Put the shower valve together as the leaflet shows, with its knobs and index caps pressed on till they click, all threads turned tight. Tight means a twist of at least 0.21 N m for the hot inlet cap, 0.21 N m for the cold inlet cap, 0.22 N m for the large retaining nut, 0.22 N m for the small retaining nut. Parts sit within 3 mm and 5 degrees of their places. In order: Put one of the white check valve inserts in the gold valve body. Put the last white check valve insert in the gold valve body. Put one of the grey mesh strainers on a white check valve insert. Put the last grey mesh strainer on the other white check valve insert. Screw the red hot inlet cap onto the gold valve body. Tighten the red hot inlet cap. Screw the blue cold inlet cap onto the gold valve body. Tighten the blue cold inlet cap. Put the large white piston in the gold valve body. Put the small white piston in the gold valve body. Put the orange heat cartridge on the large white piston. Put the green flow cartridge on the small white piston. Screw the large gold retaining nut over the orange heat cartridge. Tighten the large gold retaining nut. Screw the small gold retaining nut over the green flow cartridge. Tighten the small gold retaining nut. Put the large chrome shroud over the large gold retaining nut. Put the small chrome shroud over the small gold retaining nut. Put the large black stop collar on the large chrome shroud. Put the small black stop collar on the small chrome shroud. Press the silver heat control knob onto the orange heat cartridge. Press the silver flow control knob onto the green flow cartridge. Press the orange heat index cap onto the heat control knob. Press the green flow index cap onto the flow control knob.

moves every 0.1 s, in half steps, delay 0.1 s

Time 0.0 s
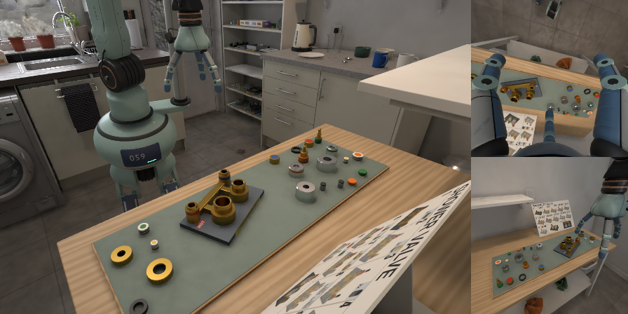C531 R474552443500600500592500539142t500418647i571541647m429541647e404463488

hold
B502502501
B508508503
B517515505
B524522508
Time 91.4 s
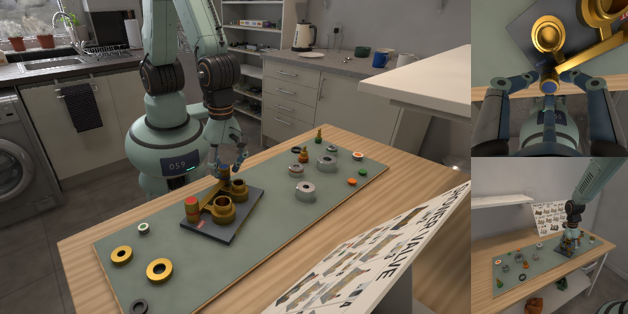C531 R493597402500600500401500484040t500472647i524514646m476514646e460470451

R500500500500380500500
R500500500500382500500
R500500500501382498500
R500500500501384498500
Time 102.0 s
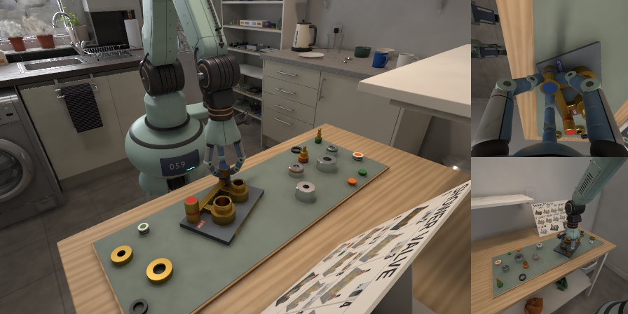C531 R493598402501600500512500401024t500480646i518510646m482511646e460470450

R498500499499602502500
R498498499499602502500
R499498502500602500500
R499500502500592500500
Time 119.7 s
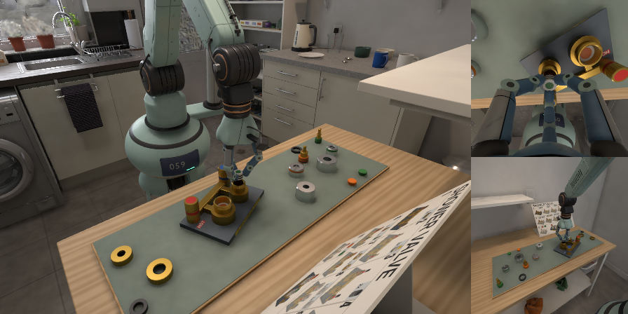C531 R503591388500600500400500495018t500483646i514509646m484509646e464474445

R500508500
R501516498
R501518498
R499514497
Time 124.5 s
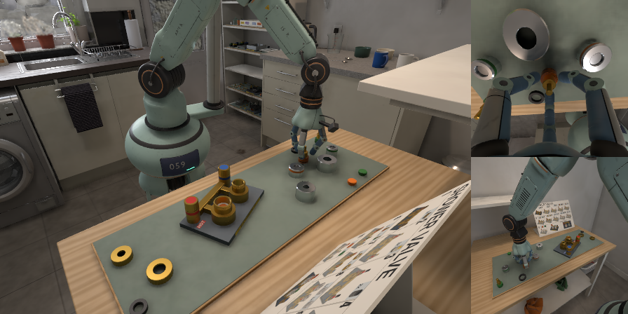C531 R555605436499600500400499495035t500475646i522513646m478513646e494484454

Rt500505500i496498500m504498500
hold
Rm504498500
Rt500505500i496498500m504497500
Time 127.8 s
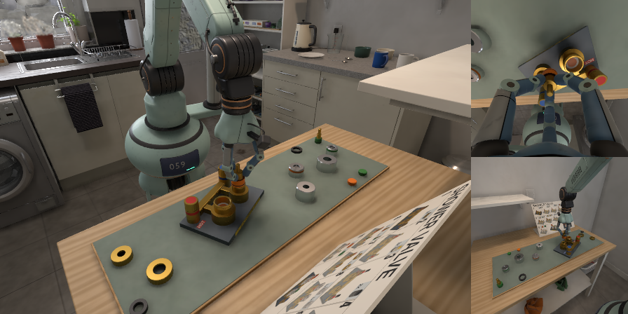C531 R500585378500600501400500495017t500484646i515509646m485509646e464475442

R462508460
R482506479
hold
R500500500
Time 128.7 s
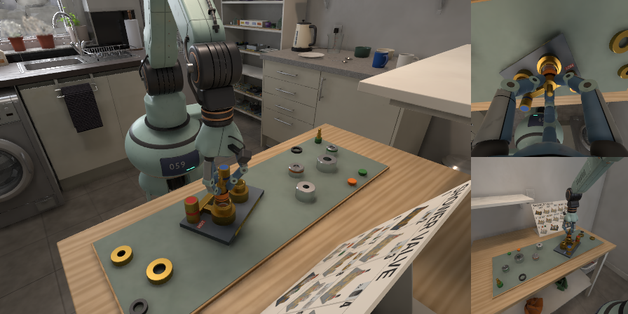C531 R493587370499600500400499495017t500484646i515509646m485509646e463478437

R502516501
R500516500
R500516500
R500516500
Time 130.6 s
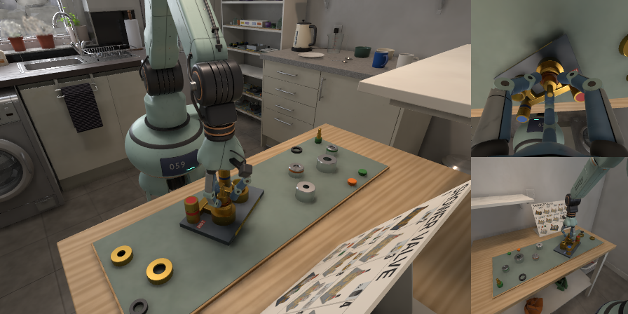C531 R494594371499600500400499495031t500477646i520512646m480512646e464480434

R503450504
R514444516501498498500t500503499i496497498m504497498
R530450534t500502500i499499500m502499500
R547472556500498500500t500503499i496497498m504497498
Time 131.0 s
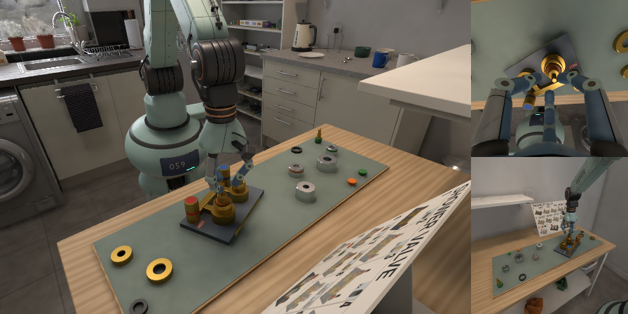C531 R496585373500600500400500494028t500478646i519511646m481511646e463477438

R560496574500496500500t500506498i492495497m508495497
R568508581500496500500t500501500i499499500m501499500
R569510579502496501500t500504499i496498499m505498499
R568510578503496499500t500497502i505503503m495503503
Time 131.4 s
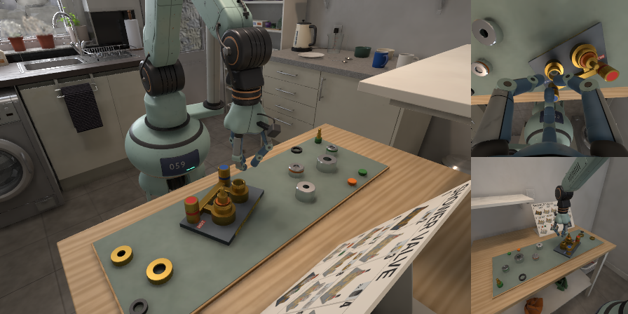C531 R507583387500600499400500492017t500482645i514508644m486507644e464473446

R565510579501496498500
R567510580501496498500m495503502
R568510581501496498500
R568510581501496498500t500499500
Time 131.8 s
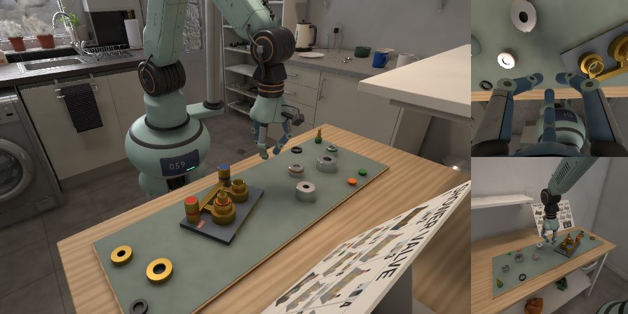C531 R524586407500600499401500489025t500479647i518510647m482510647e469473451

R567510580503496499500
R568510578503496499500
R569510579501496498500
R567510580501496498500
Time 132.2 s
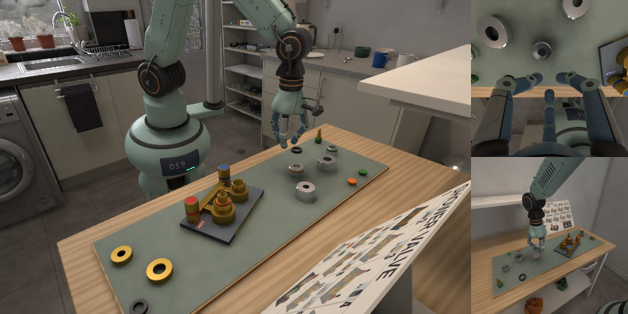C531 R539588424500600500401500485027t500479646i518510647m481511647e475474455

R567510580501496498500
R568510578501496498500
R568510578501496498500
R568510578501496498500
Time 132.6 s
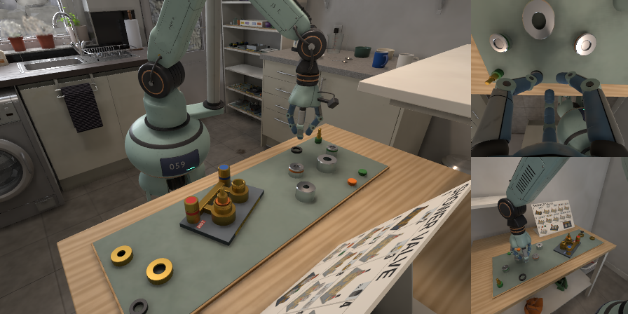C531 R554590442500600499402500482027t500479646i518510647m481511647e484477459

R568510581502496501500
R567512580502496501500
R564512576501496498500
R550510560501496498500
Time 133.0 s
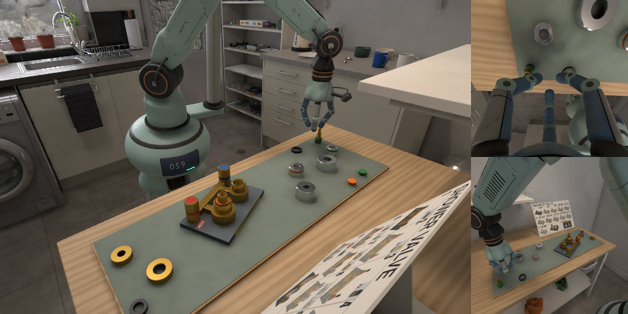C531 R569593460499600500402499479027t500479646i518510647m481511647e495482465

R535508541
R518504521
hold
hold
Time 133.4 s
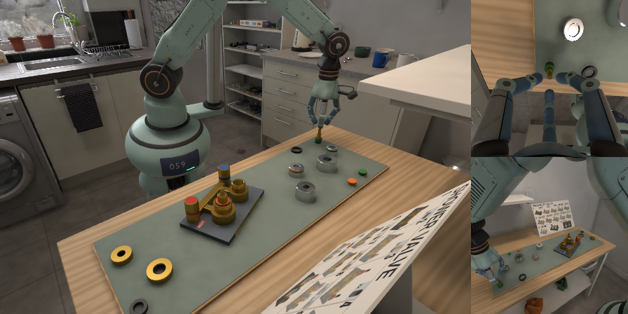C531 R576594467500600500402500478027t500479646i518510647m481511647e501486468

hold
R500514500
R498526499
R498532499
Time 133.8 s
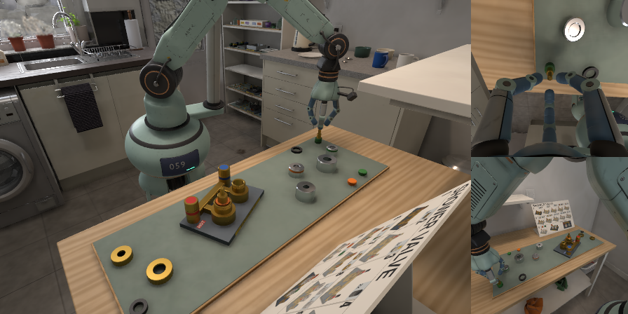C531 R576596467500600500402500478027t500479646i518510647m481511647e502486468

R500532500
R498532499
R498530499
R500522500
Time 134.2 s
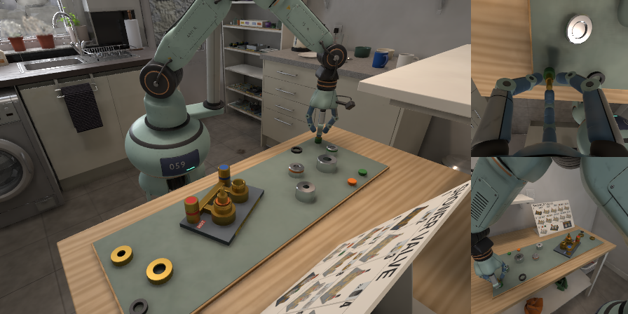C531 R575603467500600500402500478027t500479646i518510647m481511647e504489468

R501512498
hold
hold
Rt500505500i495498500m505497500
hold
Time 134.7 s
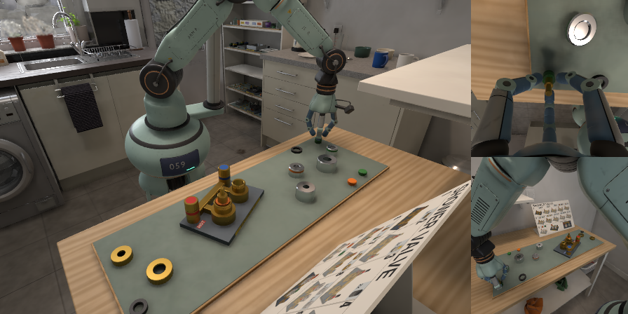C531 R575605467500600500402500478027t500479646i518510647m481511647e506490468

Rt500505500i495497500
Rt500505500i495497500m505497500
Rt500505500i495497500m505497500
Rt500505500i495497500m505497500
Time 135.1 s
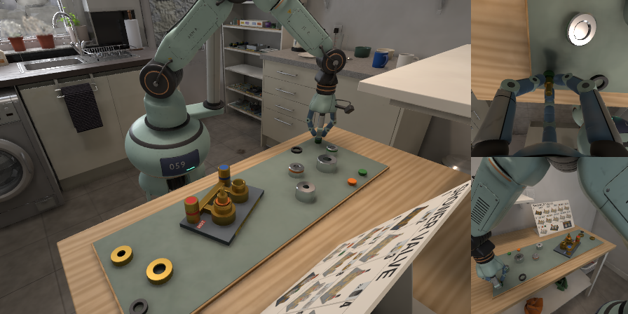C531 R575605467500600500402500478015t500484647i513508647m486508647e506490468

Rt500501500i498499499m502499499
Rt500505497i493496495m507496495
Rt500509495i488493492m512493492
Rt500511494i486492491m515492491
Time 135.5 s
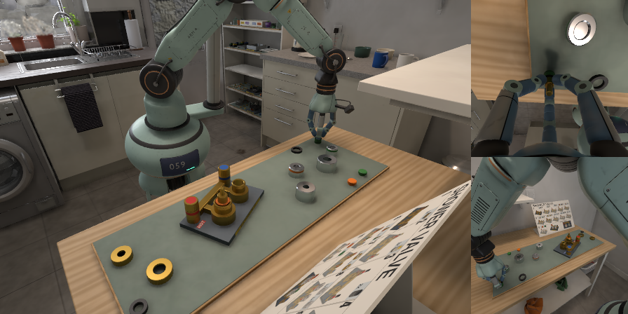C531 R575605467500600500402500478012t500486647i512507647m488507647e506490468

Rm514492492
hold
Rm513492492
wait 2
R500480500
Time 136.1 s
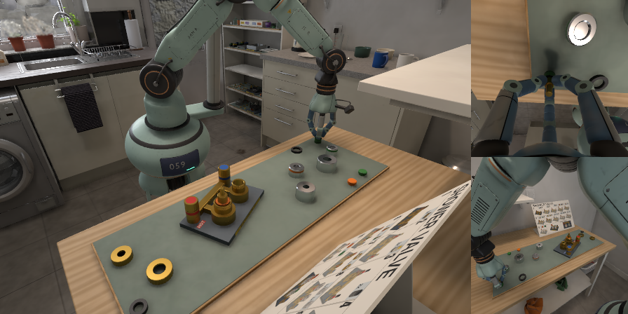C531 R575605467500600500402500478010t500487646i511506646m489507646e506490468

R494462495
R467466465
R439478435
R430482423
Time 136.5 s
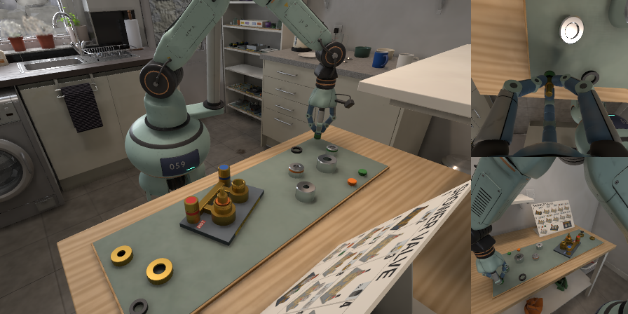C531 R572599464500600500402500478009t500487646i511506646m489506646e501486466

R431482425500500500500
R431482425
R432482426
R431482425
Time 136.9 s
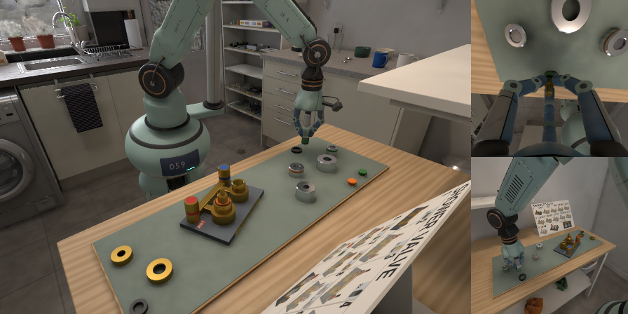C531 R557596447501600500402501478009t500487646i511506646m489506646e489479460

R432482426
R432484426
R433484425
R432484426
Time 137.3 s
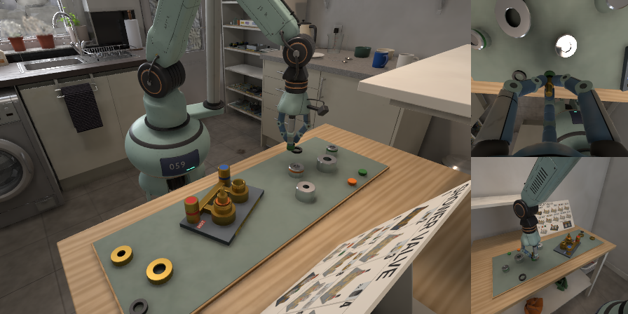C531 R542592430501600500402501478009t500487646i511506646m489506646e478475456

R432484426
R431486425
R432488424
R432488424
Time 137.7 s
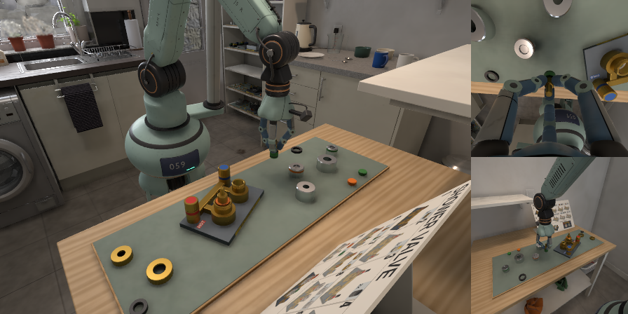C531 R526588414501600501402501478009t500487646i511506646m489506646e470472453

R433488425
R432492426
R433498429
R448504444
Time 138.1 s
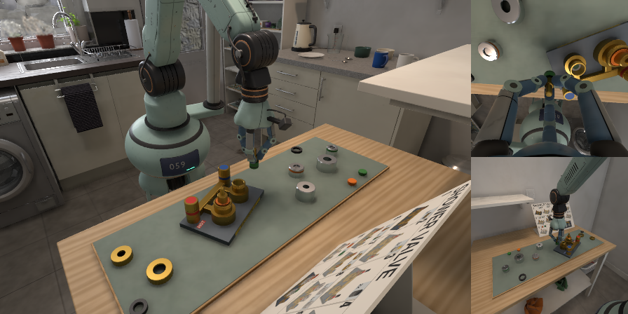C531 R511586397501600500402501478009t500487646i511506646m489506646e465472450

R465506459
R483504480
hold
R500500500
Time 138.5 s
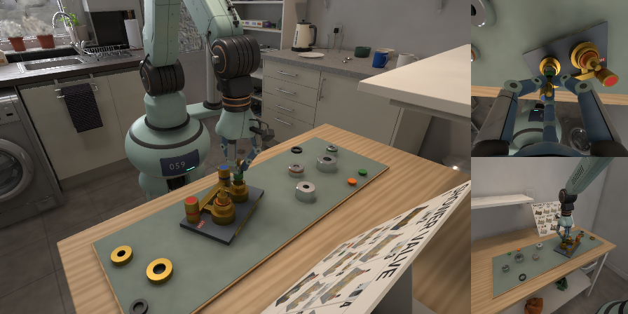C531 R503587388500600500402501478009t500487646i511506646m489506646e463473446

hold
Ri488492493
R500508500
R500516500
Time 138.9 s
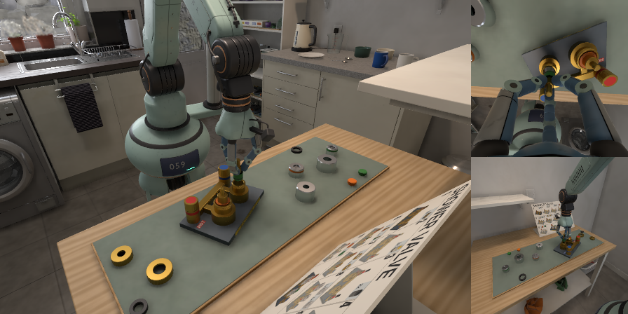C531 R503587388500600500402500478009t500487646i511506646m489506646e463473446

R499518502
R499514502
R500514500
R500516500
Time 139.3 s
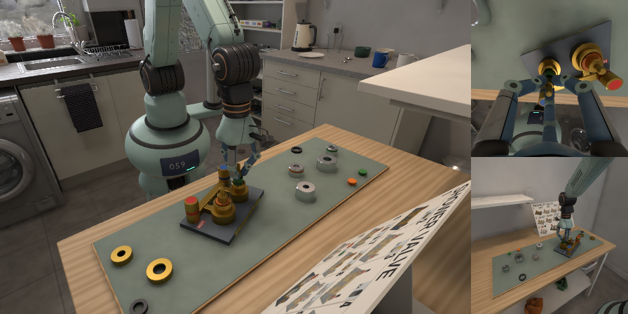C531 R503591388500600500402500478009t500487646i511506646m489506646e464474445

R500516500t500511494m512492493
R500514500
R500510500
R500506500t500508496i490494495m509493495
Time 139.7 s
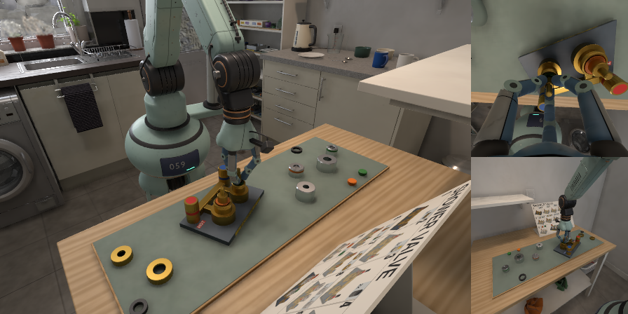C531 R503594388500600500402500478009t500487646i511506646m489506646e465475443

R500504500t500503499i497498499m503498499
Rt500499500i501500500m499501500
Rt500497500i503501500m497502500
Rt500495500i504502500m496502500
hold
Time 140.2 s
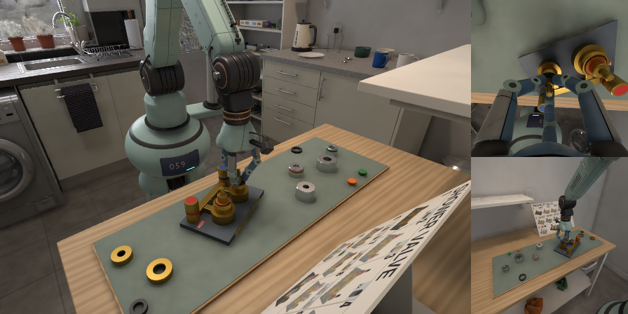C531 R503595388500600500402500478013t500485646i512507647m487507647e466475443

Rt500498500i503502500
Rt500499500m498501500
hold
hold
hold
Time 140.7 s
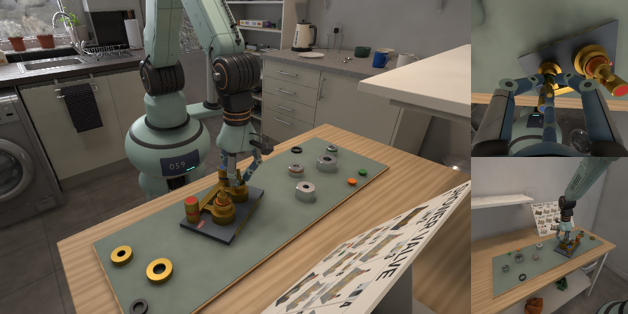C531 R503595388500600500402500478021t500481646i516509647m484509647e466475442

R500476500t500494500i505503500m495503500
R498452499501498498500t500482500i516509500m485509500
R490444488501484498500t500480500i517510500m483510500
R480448474500466500500
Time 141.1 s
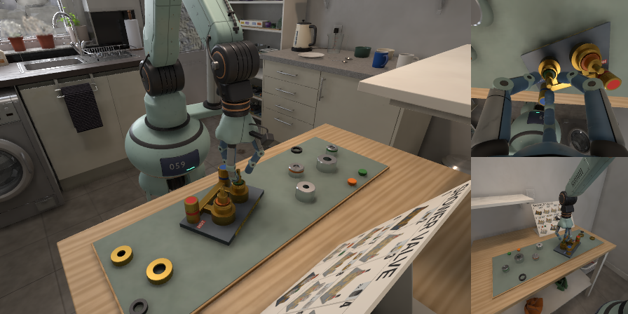C531 R502588388501600500403501476040t500471647i524514647m476514647e464473445

R466468453500440500500
R453488435500418500500
R448500428500410500500
R446502427499408502500
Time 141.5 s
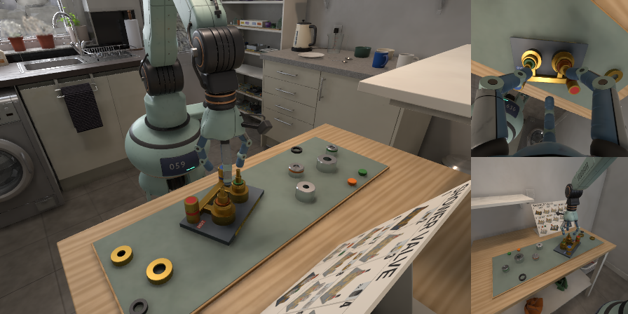C531 R494582376501600501427501432062t500460646i534519647m466520647e461473444

R447510429499408502500
R447520429498406499500
R447530429498406499500
R447536429497408501500
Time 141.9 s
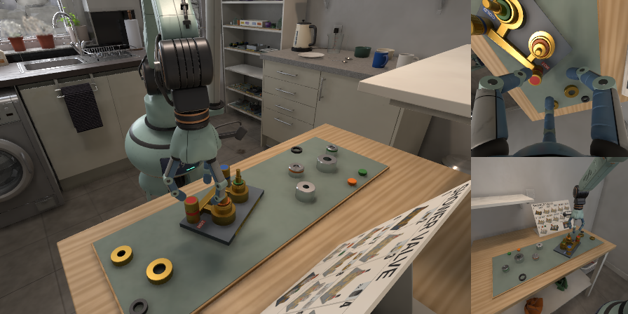C531 R482585361501600501488501401063t500460646i534519647m466520647e459478434

R448544430499412502500
R451552434500414500500
R452558437498418499500
R455558440497422501500
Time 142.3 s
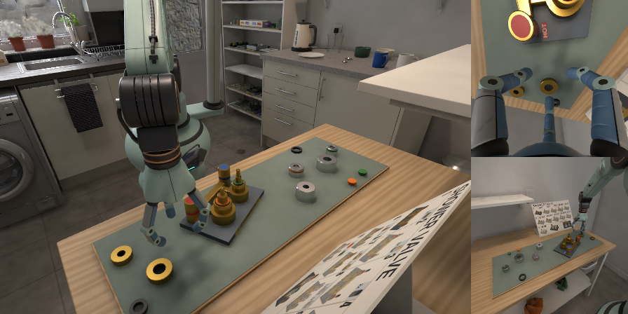C531 R471595346500600501552501415063t500460646i534519647m466520647e457488421

R466546453497438501500
R476530467498458499500
R488514485498478499500
hold
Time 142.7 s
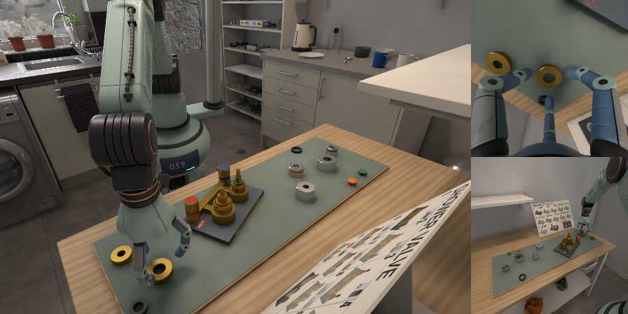C531 R463604336500600501582500443063t500460646i534519647m466520647e454498411

hold
R502500501
hold
R500510500
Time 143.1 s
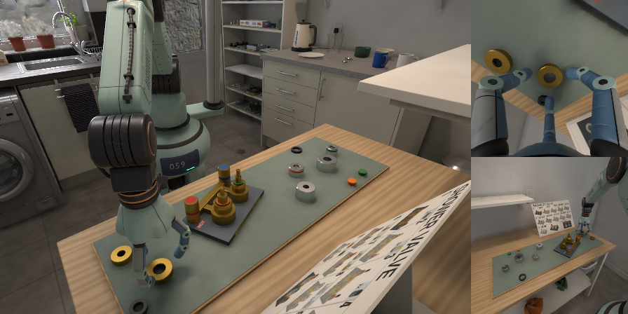C531 R463604336500600500582500443063t500460646i534519647m466520647e454498411

R500528500
R501534498
R500522500
R500510500499500502500
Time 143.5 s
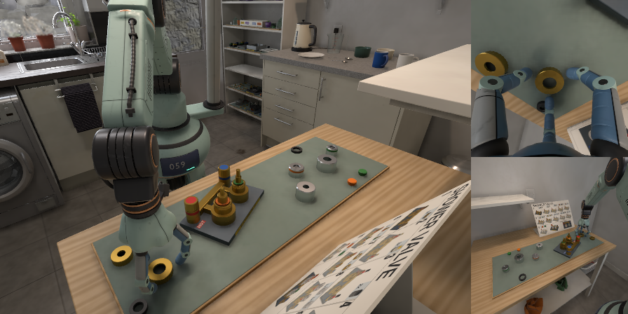C531 R464610336500600500582500443063t500460646i534519647m466520647e454500409

hold
hold
hold
Rt500505500i496498500m504497500
hold
